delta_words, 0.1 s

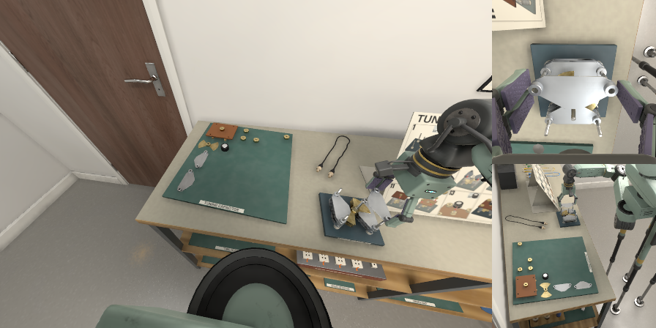R 359 387 213, 0 100 0, -17 0 -99, 96. Base. Camera 494, 0 74 67, 100 0 0

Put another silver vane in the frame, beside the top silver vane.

R down 2 close 9 B500500500
